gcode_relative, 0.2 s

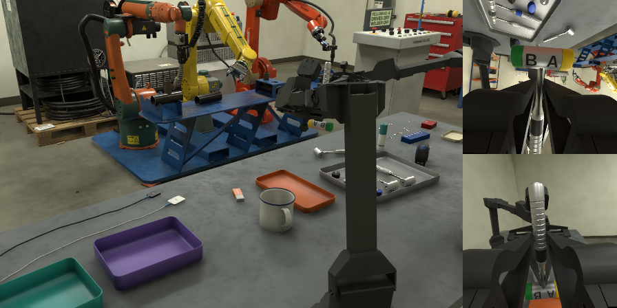R 433 20 307, -4 99 10, 100 4 -4, 15. L 430 38 238, 8 -93 -37, 99 10 -4, 8. Camera -165 997 582, 64 -66 -39, -72 -70 1

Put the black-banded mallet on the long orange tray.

T1 G91 G1 X0.0 Y0.0 Z0.0 A0.0 B0.0 C0.0 S5.3
T2 G91 G1 X0.0 Y0.0 Z0.0 A0.0 B0.0 C0.0 S0.0
